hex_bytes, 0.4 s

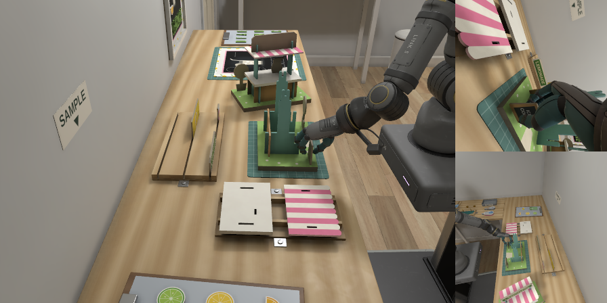R 188 519 799, -11 89 44, -99 -13 1, 14, tips 13 25 105, 18 52 105, 4 53 105. Base. Camera 1385, -1 55 84, 100 1 0

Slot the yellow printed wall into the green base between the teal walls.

7DD80E62A800800800C2D7FE7E580080082480080082B7FF800800800
